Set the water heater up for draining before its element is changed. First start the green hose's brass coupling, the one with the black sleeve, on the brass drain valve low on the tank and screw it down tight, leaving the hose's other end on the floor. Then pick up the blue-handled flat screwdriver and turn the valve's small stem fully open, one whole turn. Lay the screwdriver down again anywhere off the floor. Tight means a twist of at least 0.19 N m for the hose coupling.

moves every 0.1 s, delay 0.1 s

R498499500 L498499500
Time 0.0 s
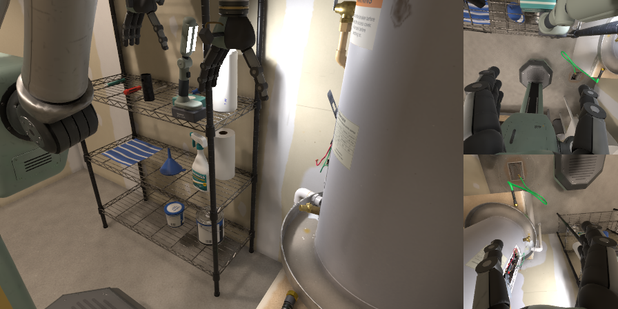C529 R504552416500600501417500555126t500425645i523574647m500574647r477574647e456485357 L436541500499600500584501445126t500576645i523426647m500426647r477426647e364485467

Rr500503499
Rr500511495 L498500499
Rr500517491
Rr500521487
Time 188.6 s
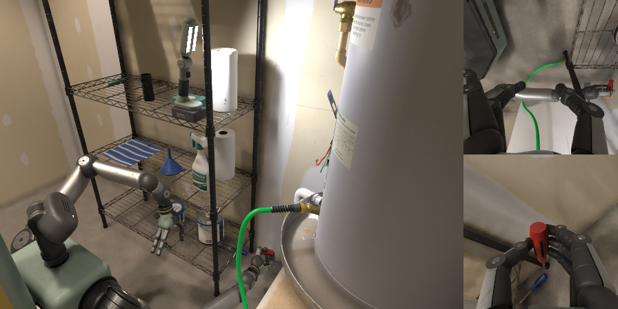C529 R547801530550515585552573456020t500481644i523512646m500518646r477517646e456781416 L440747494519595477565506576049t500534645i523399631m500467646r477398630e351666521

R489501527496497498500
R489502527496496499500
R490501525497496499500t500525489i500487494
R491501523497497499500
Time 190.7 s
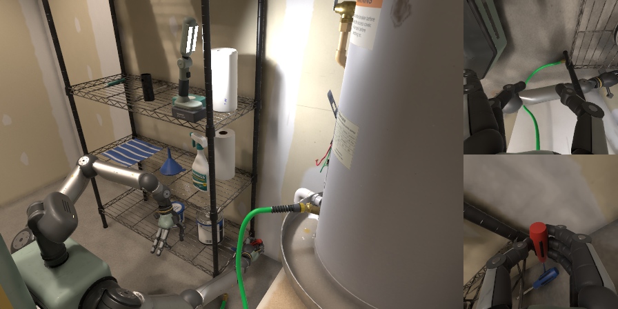C529 R535809555539525589560566455020t500481644i523512645m500518646r477516646e462767435 L440747494519595477565506576049t500534645i523399631m500467646r477398630e351666521

R499498499496497502500
R500498498496497502500
R499498498497497502500
R499498498497497502500
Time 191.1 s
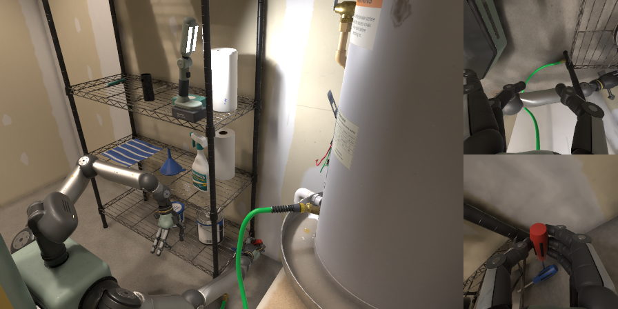C529 R535809555534531589560566454020t500481644i523512645m500518646r477516645e463766434 L440747494519595477565506576049t500534645i523399631m500467646r477398630e351666521

R499498499497497502500
R500498499497498502500t500519493i500492497m500484494r500487495
R499499498497498502500t500516495i500494498m500486494r500488495
R499499498497498502500
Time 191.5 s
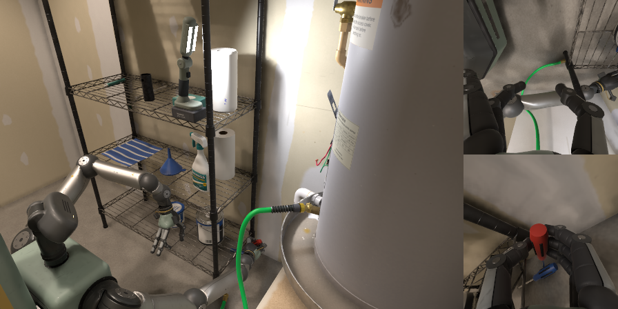C529 R535809554530536589559566454020t500481644i523511645m500518645r477515645e465764434 L440747494519595477565506576049t500534645i523399631m500467646r477398630e351666521

hold
R500498499499499501500
R499500499499499501500t500518493m500487495r500490496
R499499499499499501500
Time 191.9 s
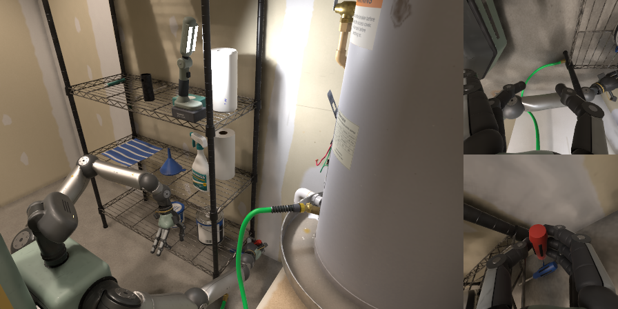C529 R535809554527539588559566453020t500480645i523510645m500517645r477515645e467763434 L440747494519595477565506576049t500534645i523399631m500467646r477398630e351666521

R499499499499499501500
R500498500499499500500
hold
hold
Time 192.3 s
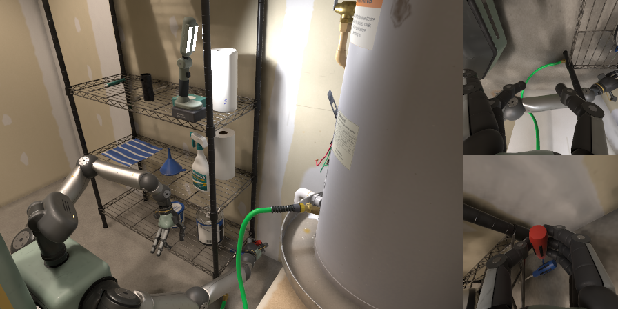C529 R535810554526540588559566453020t500480645i523510645m500517645r477515645e468762434 L440747494519595477565506576049t500534645i523399631m500467646r477398630e351666521

R499498499i500496499
hold
hold
hold
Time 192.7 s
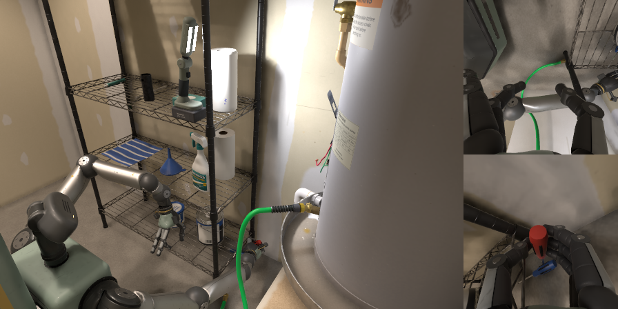C529 R534809554525540588559566453019t500480645i523510645m500517645r477515645e467762434 L440747494519595477565506576049t500534645i523399631m500467646r477398630e351666521

hold
R500498500e495499506
Re491500509
R499499500e490500509
Re491499509
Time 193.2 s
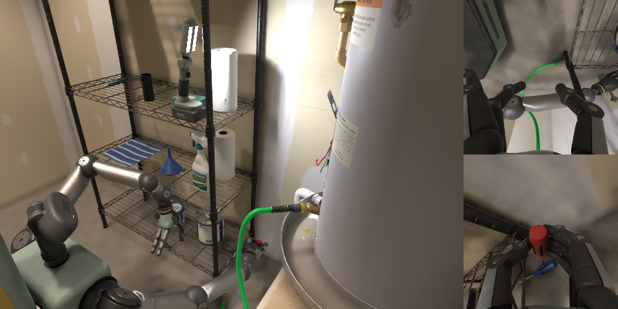C529 R534809554525540588559566453019t500480645i523510645m500517645r477515645e465762436 L440747494519595477565506576049t500534645i523399631m500467646r477398630e351666521

Re491498509
R500498499e491498509
Re491498509
R500499499e491497509
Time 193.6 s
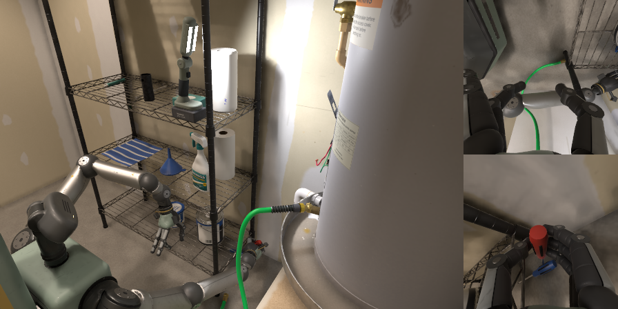C529 R535809554525540588559566453019t500480645i523510645m500517645r477515645e461762440 L440747494519595477565506576049t500534645i523399631m500467646r477398630e351666521

Re491496509
Re491495510
Re492495510
Re493494509
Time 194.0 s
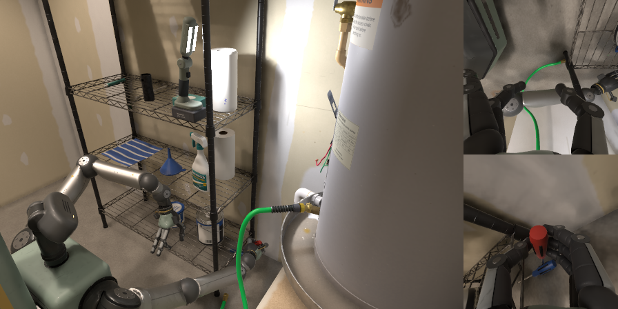C529 R534809554525540588559566453019t500480645i523510645m500517645r477515645e457761444 L440747494519595477565506576049t500534645i523399631m500467646r477398630e351666521

R500499499e493492509
Re494492510
R500497500
R500494501
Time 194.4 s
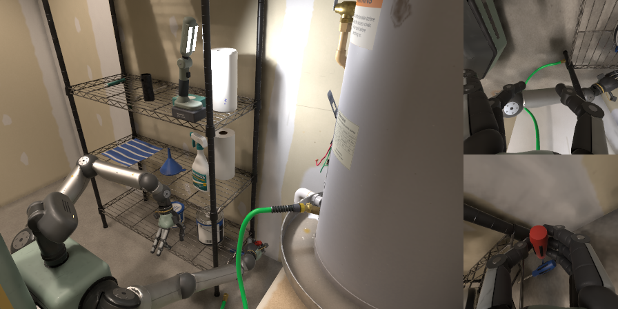C529 R535810554525540588559566453019t500480645i523510645m500517645r477515645e454758449 L440747494519595477565506576049t500534645i523399631m500467646r477398630e351666521

R504494498499500500500
R507496496498498501500
R510497495497497501500
R509497496
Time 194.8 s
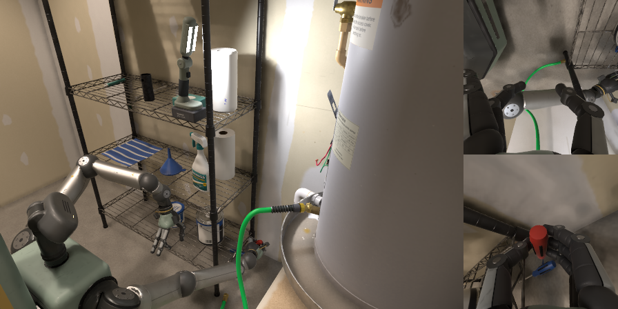C529 R536808553524542588559565453019t500480645i523510645m500517645r477515645e455757449 L440747494519595477565506576049t500534645i523399631m500467646r477398630e351666521

R509498496498498500500
R508499496498497501500
R510497495498497501500t500519493m500485495r500490497
R508497496498497501500t500515494i500494498m500486495r500489497
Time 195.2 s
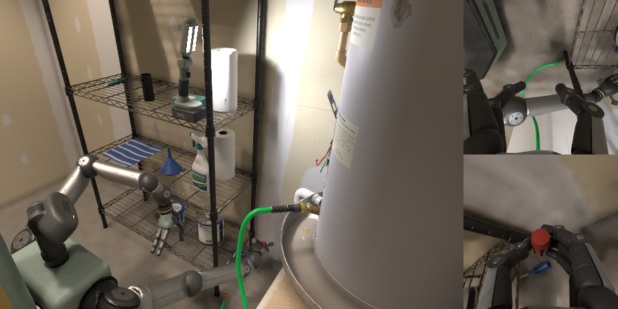C529 R540808552520545587560564453015t500483644i523508644m500516645r477514645e463754446 L440747494519595477565506576049t500534645i523399631m500467646r477398630e351666521

R505497497
R501497498
Rm500484494r500488496
hold
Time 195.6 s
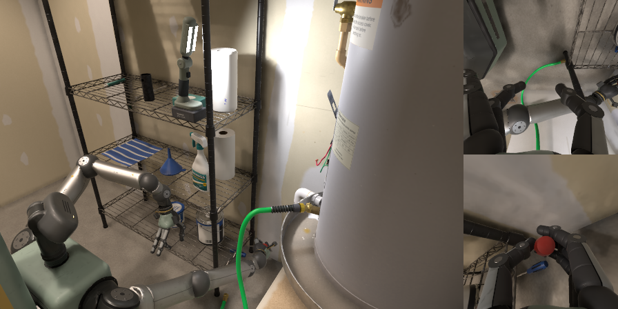C529 R543808550517546587561564454015t500484644i523503643m500517645r477514646e468751444 L440747494519595477565506576049t500534645i523399631m500467646r477398630e351666521

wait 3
R499498499
hold
hold
R500496495
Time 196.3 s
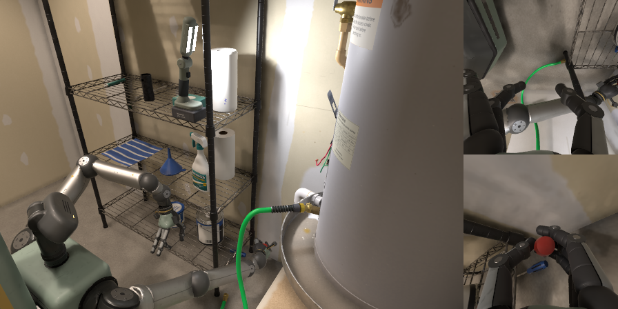C529 R542808550517546587561564454014t500484644i523502643m500516645r477514646e468751444 L440747494519595477565506576049t500534645i523399631m500467646r477398630e351666521

R500494490
R501491484
R501488480501501499500
R501488477
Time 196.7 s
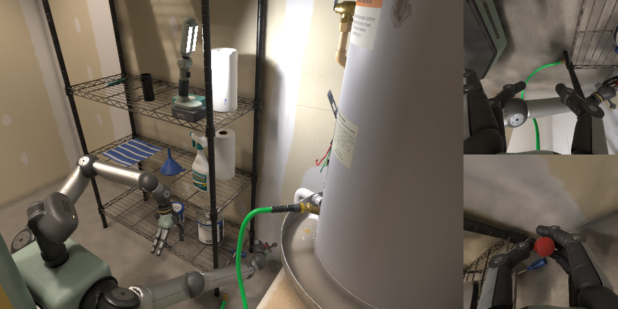C529 R543806547517546587561564453014t500484644i523502643m500516645r477514646e462755446 L440747494519595477565506576049t500534645i523399631m500467646r477398630e351666521

R500489477502502499500t500517493i500498499m500483493r500486494
R500488477503503498500t500516494i500499500m500484494r500487495
R499489478503503498500t500518492i500498499m500482493r500485494
R500488477503503498500m500483493r500486494
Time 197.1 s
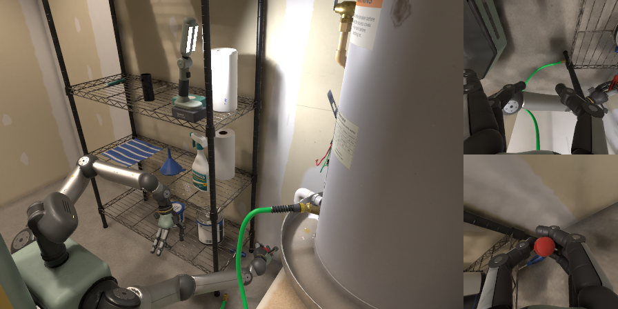C529 R543801537521544587561564453014t500484644i523501642m500516645r477514646e452761448 L440747494519595477565506576049t500534645i523399631m500467646r477398630e351666521

R500488477504503498500t500514494i500501500m500485494r500488495
R500488478504502498500
R500489478503502498500
R500488477503503498500
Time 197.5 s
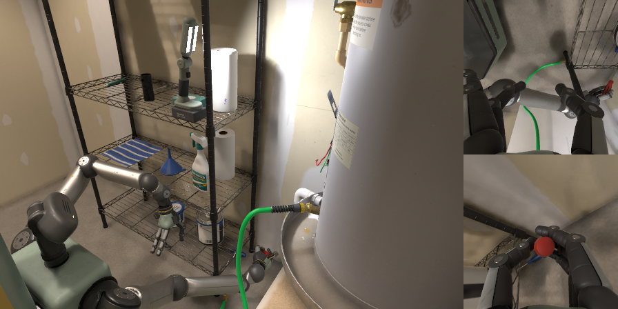C529 R543797527526539588561565454014t500484644i523501642m500516645r477514646e445763449 L440747494519595477565506576049t500534645i523399631m500467646r477398630e351666521

R500489479503503499500
R500493487502502499500
hold
hold
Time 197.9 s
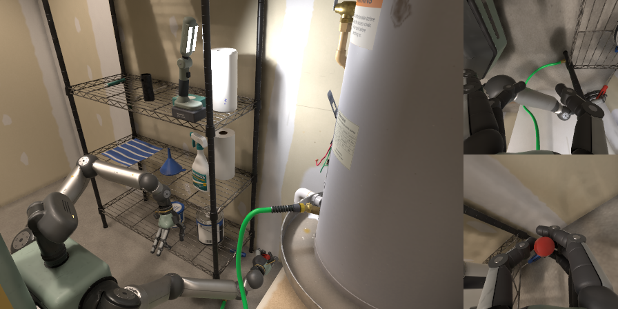C529 R543793519530535589560565454014t500484644i523502642m500516645r477514646e441763450 L440747494519595477565506576049t500534645i523399631m500467646r477398630e351666521

hold
hold
hold
R500498500
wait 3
R500498500e503505494
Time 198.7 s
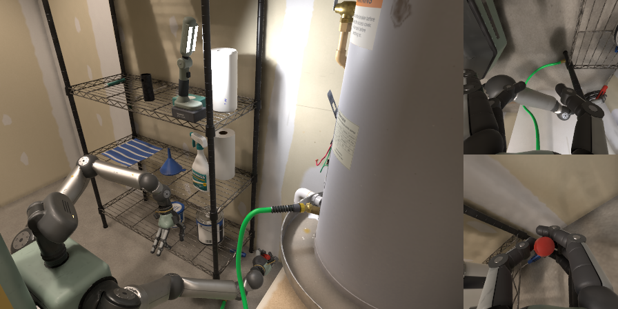C529 R543793519530535589560565454014t500484644i523502642m500516645r477514646e441763450 L440747494519595477565506576049t500534645i523399631m500467646r477398630e351666521

Re506513485
Re508518480
R500499500e509519478
Re510518476
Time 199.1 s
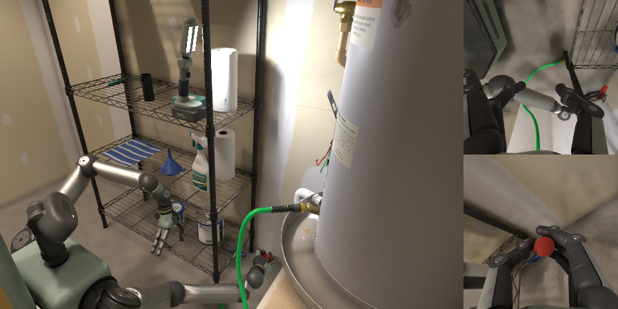C529 R544793519530535589560565454014t500484644i523502642m500516645r477514646e443768445 L440747494519595477565506576049t500534645i523399631m500467646r477398630e351666521

Re511517475
Re512515474
R499498500e513514473
Re515512473
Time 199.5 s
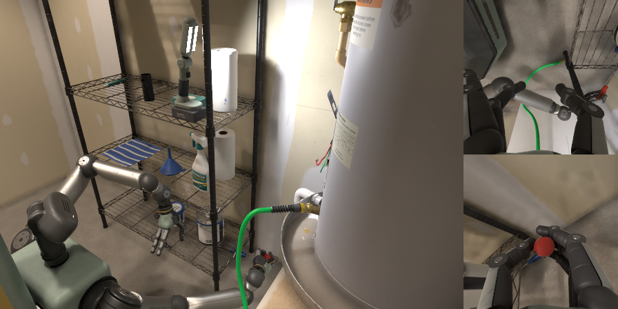C529 R544793519531535588560565453014t500484644i523502642m500516645r477514646e447775435 L440747494519595477565506576049t500534645i523399631m500467646r477398630e351666521

Re514509475
hold
hold
hold
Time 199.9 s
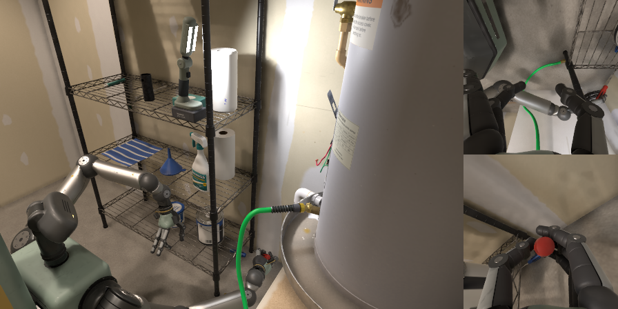C529 R543793519531535588560565453014t500484644i523502642m500516645r477514646e451779425 L440747494519595477565506576049t500534645i523399631m500467646r477398630e351666521

hold
R495491505494498499500 L501505497499501499500
R490483508486497498500 L503511494498503498500
R487480507483498497500 L504513492497503498500
R484484504483499497500 L504513492496503498500
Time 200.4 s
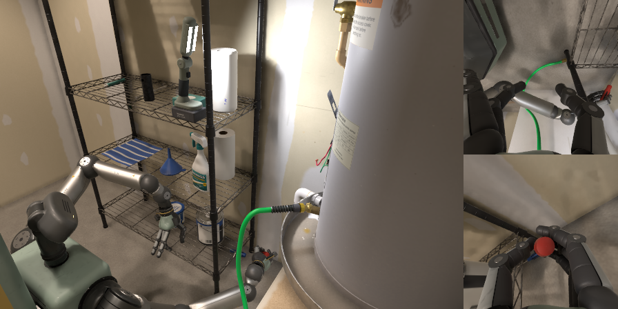C529 R542790521529543586562560449014t500484644i523502642m500516645r477514646e452777427 L440750492520595475566506575049t500534645i523399631m500467646r477398630e351668522

R480487502484500496500 L504513493496503497500
R477490498485501494500 L504513493497503497500
R473496492486502491500 L504513493497503498500
R471501485488502489500 L504513492497503498500
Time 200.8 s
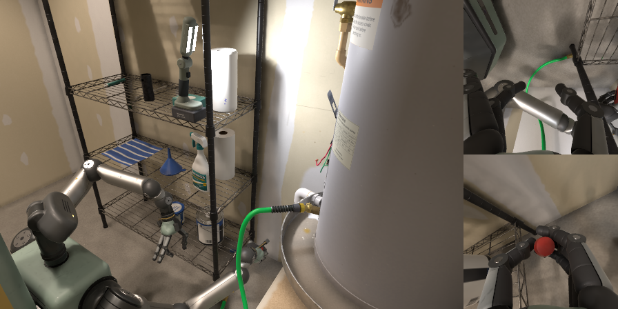C529 R533785521532561573565541436014t500484644i523502642m500516645r477514646e450778427 L442756489521593469570508571049t500534645i523399631m500467646r477398630e353674525

R471507478491502486500e503521448 L504513493497503498500
R473510473494501485500e511518434 L504513493497503497500
R475513469497499484500t500515494i500499500m500484493r500487494e514511428 L504513493497503497500
R477513466499497484500i500499500e514504425 L504513493497503498500
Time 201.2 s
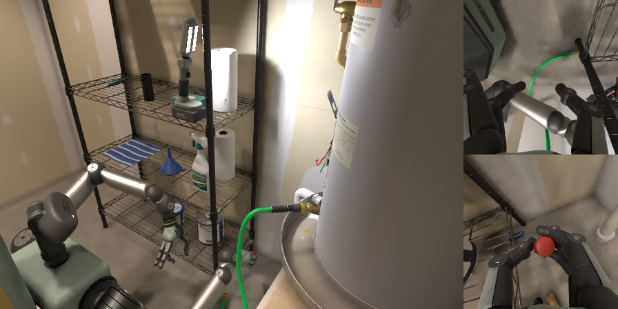C529 R522788512547563562569518430014t500484644i523502642m500516645r477514646e451786406 L444762486523590464573509567049t500534645i523399631m500467646r477398630e354679526

R481513463501495484500 L505513493496503498500
R484509463503492486500i500501500m500485494 L506513493496503498500
R484506462503489488500t500514494r500488495e496492436 L506513493497503497500
R484502464503487490500e496487440 L507512493497503497500
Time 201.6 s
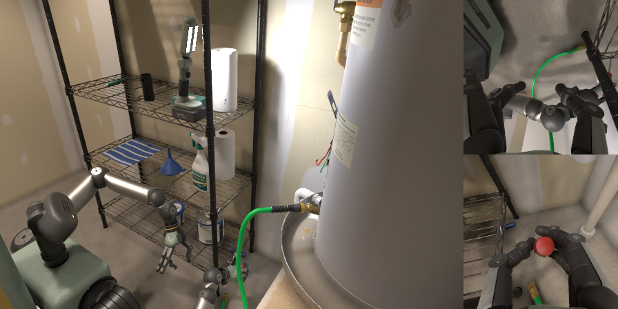C529 R513793496555551566576502435014t500484644i523501642m500516645r477514645e455787375 L446768483523588458577510563049t500534645i523399631m500467646r477398630e356685527

R482498468503485493500t500516494i500499500m500484494r500487495e500482446 L507512494496503498500
R480496471502484496500t500514494i500500501m500485494r500488495e504478451 L507512494497503498500
R478493474501483498500t500517492i500499499m500484493r500486494 L508512495497503497500
R476492477500483500500t500521490i500497498m500482492r500485493 L509512495497503497500
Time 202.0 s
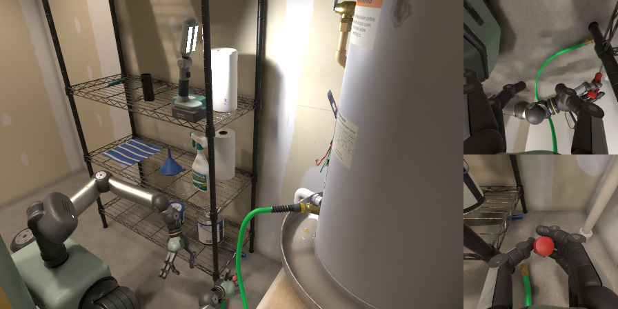C529 R505793482545542579588495453014t500484644i523502642m500516645r477514645e454779350 L450773480524585452580511559049t500534645i523399631m500467646r477398630e359690527

R474491480500483502500t500523489i500496498m500481492r500483493 L510511495496503498500
R471489481499483503500m500481491 L511510495496503498500
R469489483498484504500t500523489i500497499m500480491r500482492 L511510496497503498500
R468489485498484505500m500479491 L511509496497503497500
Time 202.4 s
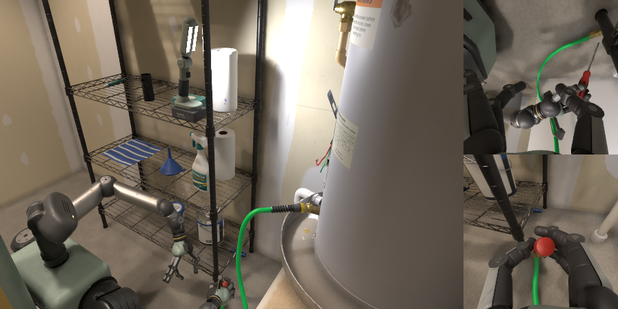C529 R493790473522543588597497477013t500485644i523499641m500516645r477514646e459767336 L454779477524581447583511555049t500534645i523399631m500467646r477398630e363696526

R467488487498484506500 L511510497497503497500
R466488488497484506500 L511510497497503498500
R464487489497484506500t500521491i500500501m500481492r500483493e518475494 L512510496497503498500
R467488490497486506500t500522490i500499500m500480491r500482492e516479497 L511508496497503497500
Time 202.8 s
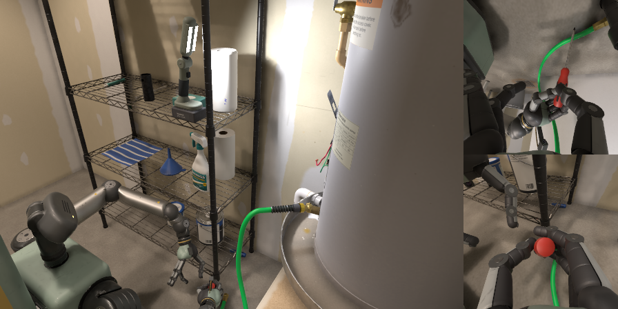C529 R478785467497547588600505500013t500485644i523498641m500516645r477514646e465756330 L459783476524578442586511550049t500534645i523399631m500467646r477398630e368701524

R479493494498491504500t500521491i500499500m500481492r500483493 L507505498
R493497498t500516494i500501500m500483493r500486494
Rt500515494m500484493
Ri500502500
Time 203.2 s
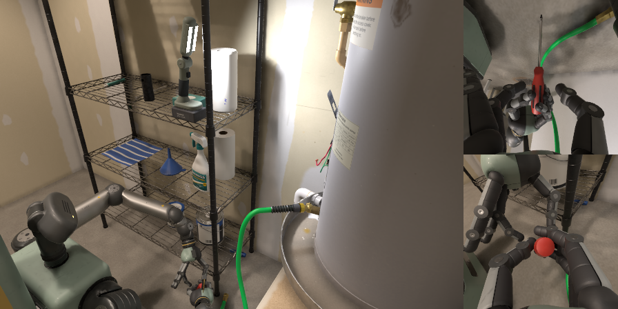C529 R468782465483548586598511514014t500484644i523499641m500516645r477514646e469750329 L462786474524575439588510547049t500534645i523399631m500467646r477398630e371703522

Ri500502501m500485494r500487495
hold
L500502498
L500509494
L501514491
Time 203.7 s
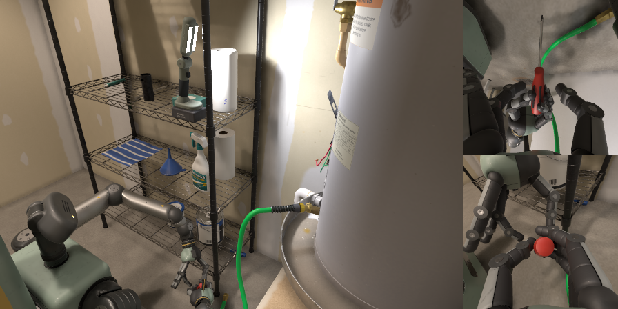C529 R468782465483548586598511514014t500484644i523501642m500516645r477514646e469750329 L462786474524575439587510547049t500534645i523399631m500467646r477398630e371704522

L501514490
L501512491
L500510493
L500507496
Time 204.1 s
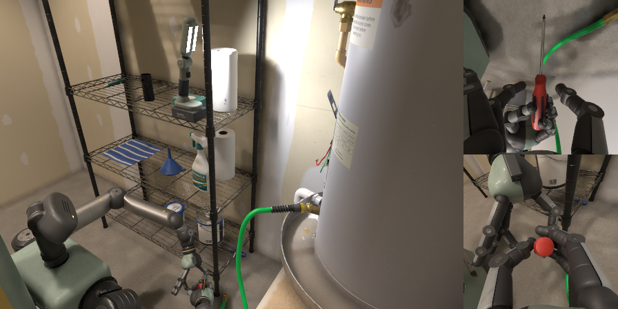C529 R468782465483548586598511514014t500484644i523501642m500516645r477514646e469750329 L463792470524575439587510547049t500534645i523399631m500467646r477398630e373708521

hold
hold
L500499500
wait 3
L500499500
hold
hold
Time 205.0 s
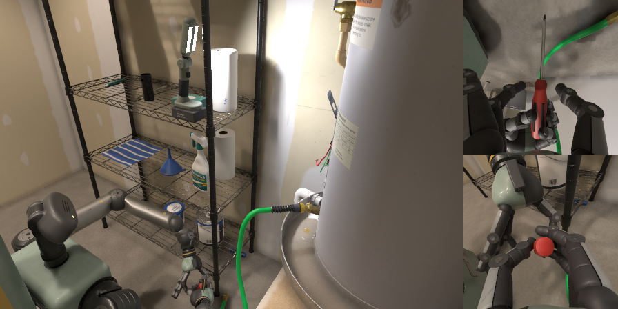C529 R468782465483548586598511514014t500484644i523501642m500516645r477514646e468750329 L463794469524575439587510547049t500534645i523399631m500467646r477398630e373709521

L500499500t500498500i500498498m500502500
Lt500495500m500505500
hold
Lt500495500m500505500
Lt500495500m500505500
Lt500495500m500505500
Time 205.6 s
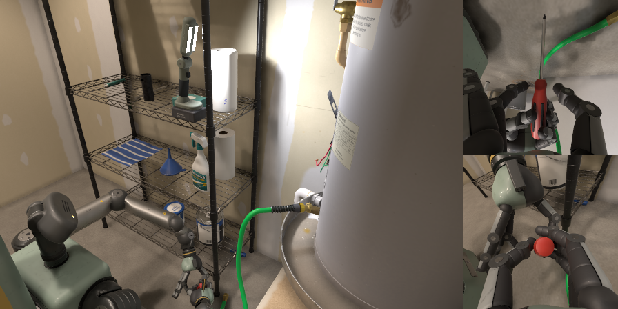C529 R468782465483548586598511514014t500484644i523501642m500516645r477514646e468750329 L463794469524575439587510547040t500530645i523400631m500472646r477398630e373709520

Lt500495500m500505500
Lt500495500m500505500
Lt500495500m500505500
Lt500495500m500505500
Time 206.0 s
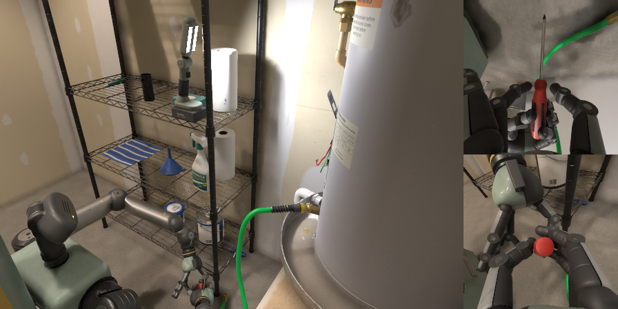C529 R468782465483548586598511514014t500484644i523501642m500516645r477514646e468750329 L463794469524575439587510547028t500524645i523400631m500478646r477398630e373709520

Lt500495500m500505500
Lt500495500m500505500
Lt500499500m500501500
Lt500489496i500499499m500518493r500501501
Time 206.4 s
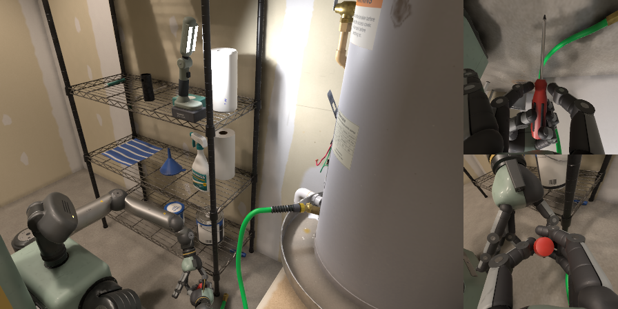C529 R468782465483548586598511514014t500484644i523501642m500516645r477514646e468750329 L463794469524575439587510547021t500520645i523400631m500481647r477398630e373709520

Lt500478490i500502502m500534482r500504503
Lt500470484i500505504m500543472r500507506
Li500507505m500541473r500507505
Lt500470484i500507505m500542473r500506505
